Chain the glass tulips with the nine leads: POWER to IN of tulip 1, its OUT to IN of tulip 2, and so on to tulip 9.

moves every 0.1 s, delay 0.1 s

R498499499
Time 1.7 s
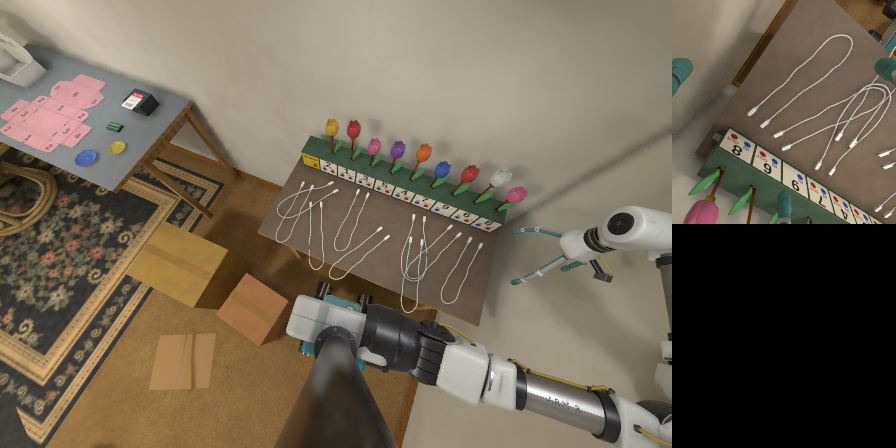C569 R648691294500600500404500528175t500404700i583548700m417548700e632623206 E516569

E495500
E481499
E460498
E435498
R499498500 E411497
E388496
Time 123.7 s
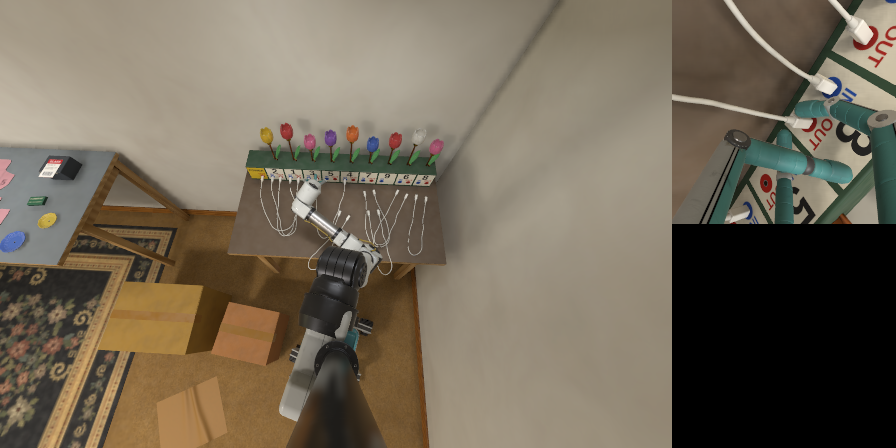C567 R470778429503577564504436577047t500554654i516509699m485509699e528743317 E428566

R513477473500509499500
R524484460500511499500
R535491451500512499500e514506464
R539495447500513500500e518505457
R541497446500514500500e519503455
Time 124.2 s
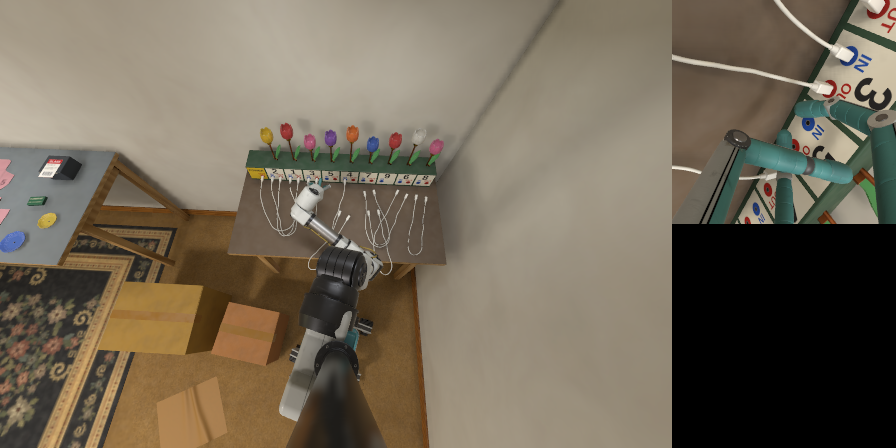C567 R478772416511577563513436576047t500554654i516509699m485509699e529745310 E428566

R541499446500514500500
R542499447500514499500
R541499447500513499500
R541499447500513499500e515496450
R540499448500513499500e515493451
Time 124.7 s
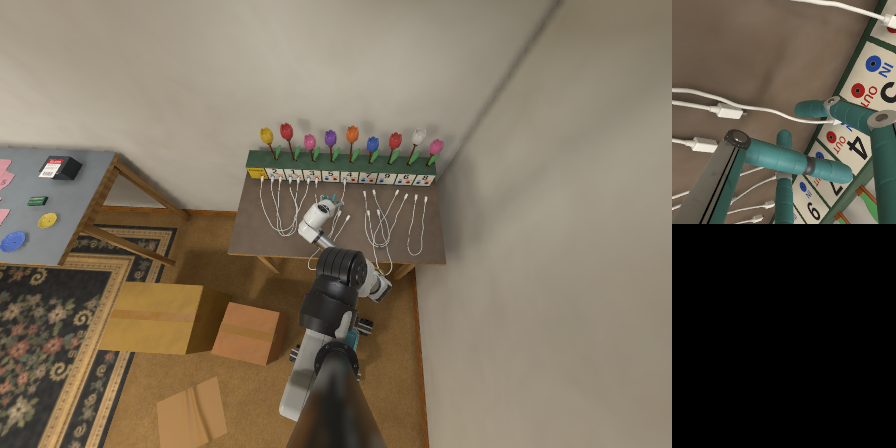C567 R495772395523577560527436572047t500554654i516509699m485509699e536746290 E428566

R536499454500512499500e513492456
R529499462500510500500e509493464
R519499476500507500500e505495478
R509499487
hold
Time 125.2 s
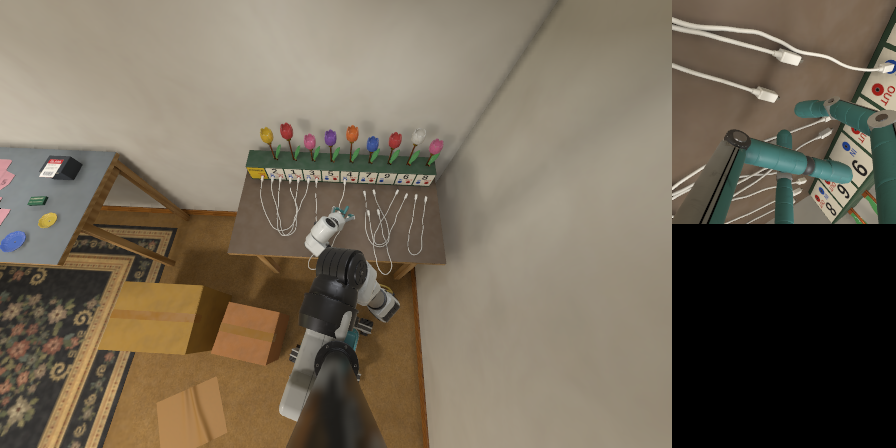C566 R508771380531577557537436567047t500554654i516509699m485509699e541743273 E428566

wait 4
R499500500
hold
hold
R499499499
hold
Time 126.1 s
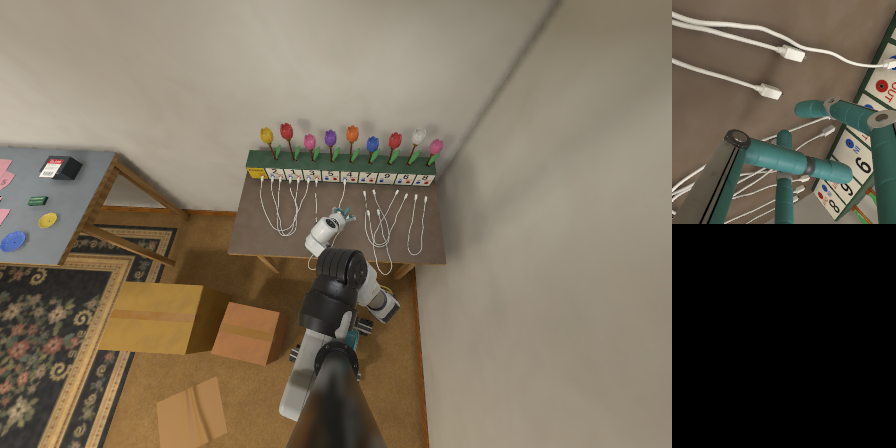C566 R509772379531577556537436567047t500554654i516509699m485509699e541743272 E428566

R499499499
hold
R499501499
R499509499
R499518499
R500527499500501500500
R500531500
R500531499500501500500e500499496
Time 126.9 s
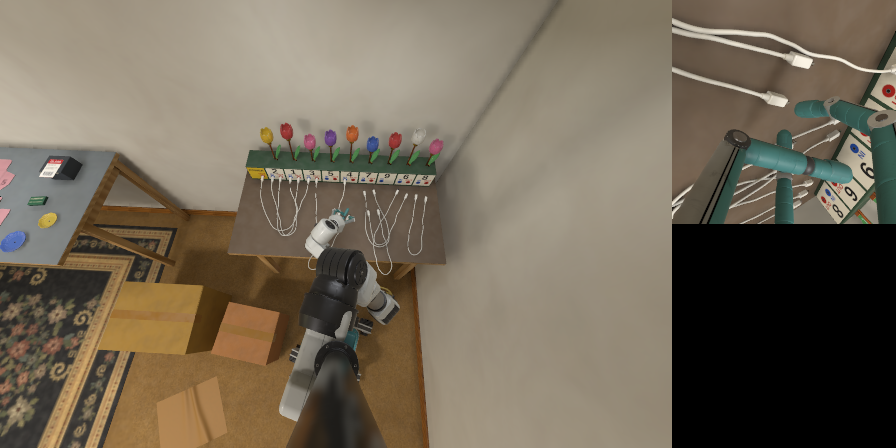C566 R508775379531577556537436567047t500554654i516509699m485509699e540742270 E428566

R500527499
R500518499
hold
hold
hold
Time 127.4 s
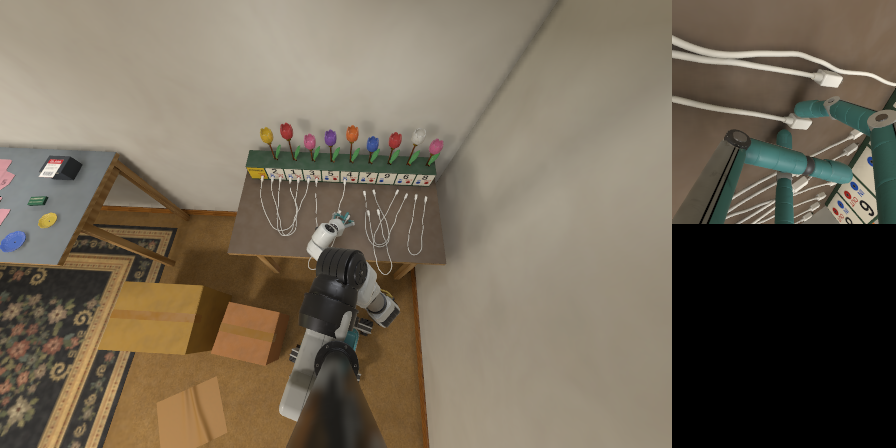C566 R508786379532577556538436567047t500554654i516509699m485509699e540742268 E428566

hold
Ri493496498m507495498
hold
Ri493496499m507496499
Ri494496499m506497499
Ri494496499m506497499
Ri493496498m507496498
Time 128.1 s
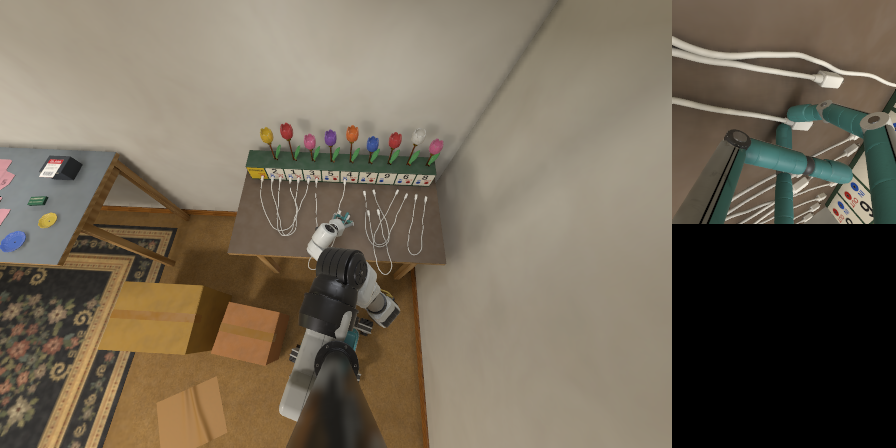C566 R508786380532577556538436567037t500554654i509505698m491505698e540742268 E428566

Ri492496498m508496498
Ri491496497m509496497
Ri490496496m510496496
Rm510497496
Ri489497496m511498496
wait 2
R500489503500498500500
R501477507500496500500
R502464514500493500500
R504460519500491500500e517495525
R508466529500487500500e527490530
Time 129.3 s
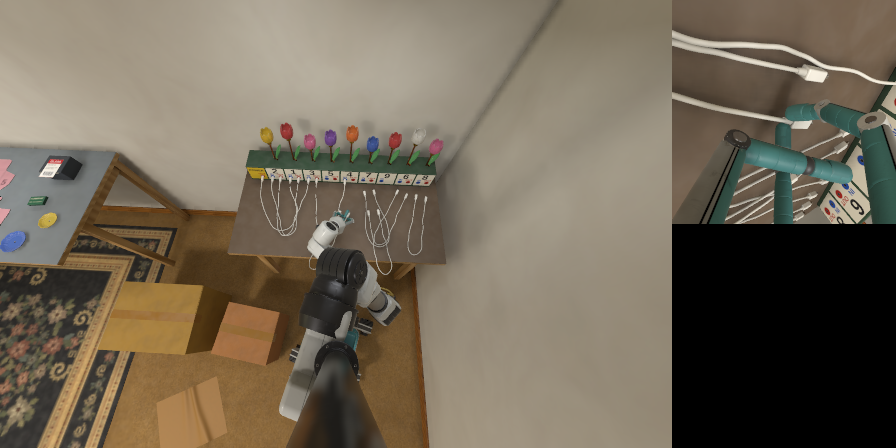C566 R509781382530577557536436568035t500554654i509503698m492504698e542742271 E428566

R513476539500483500500e536483532
R518487548500480500500e542477533
R520493553500478500500e544472533
R520498555500477500500e543469534
R519500555501478500500e538469534
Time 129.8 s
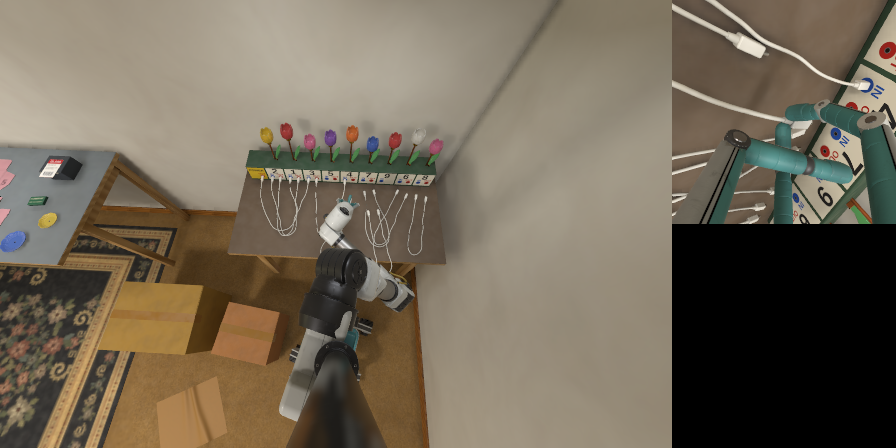C566 R512772396518577561522436574035t500554654i509503698m492504698e555735283 E428566

R515506551501484500500e525477534
R510510546
R505514540
R502514534
R500511522
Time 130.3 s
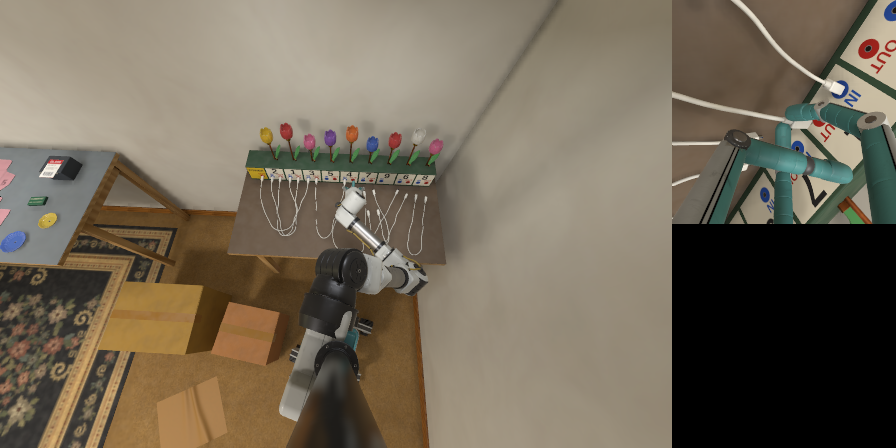C567 R517775418504577564504436577035t500554654i509503698m492504698e564727295 E428566

R500505511
hold
hold
hold
R500499500
R500499501
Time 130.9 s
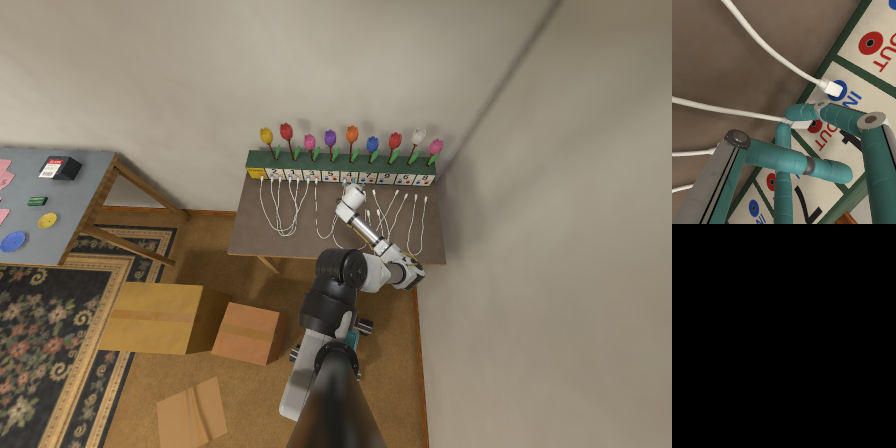C567 R518778424503577564504436576035t500554654i509503698m492504698e562728299 E428566

hold
R500498501
R500499502
R500499503
R500499503
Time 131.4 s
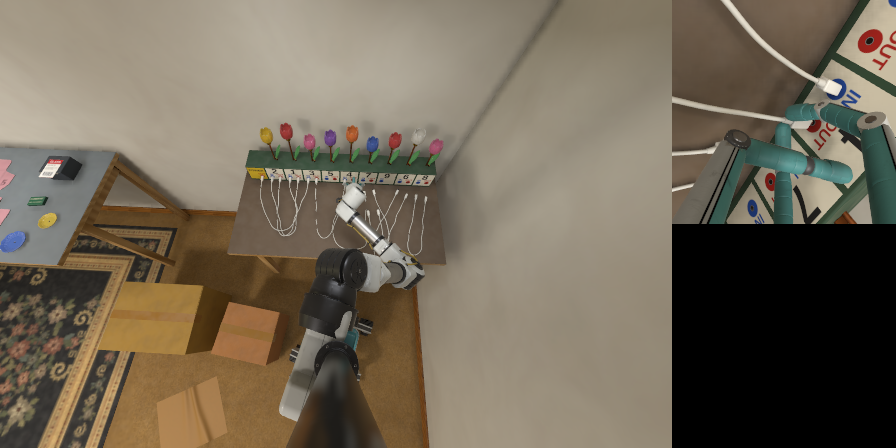C567 R518778425504577564504436576035t500554654i509503698m492504698e562728299 E428566

R499498503
R499498503
R498498504
R498498507500499500500
R499497510
